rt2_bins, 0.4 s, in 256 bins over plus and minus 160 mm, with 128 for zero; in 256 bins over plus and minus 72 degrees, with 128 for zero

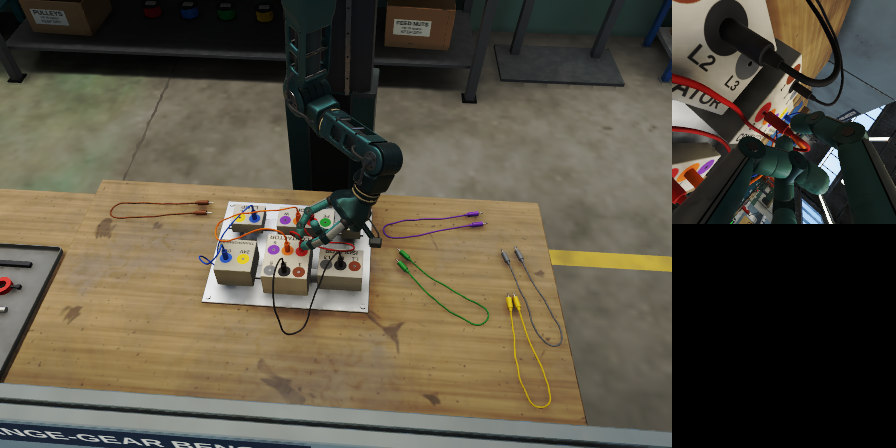R 332 5 955, 49 -75 -45, 23 -39 89, 25, tips 0 30 107, 14 8 152, -14 8 152. Base. Camera 1019 159 1866, -63 -8 -77, -13 99 0

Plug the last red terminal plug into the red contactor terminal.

0 129 125 130 128 128 128 212 128 128 128 128 128 128 128 128 128 128 128 128
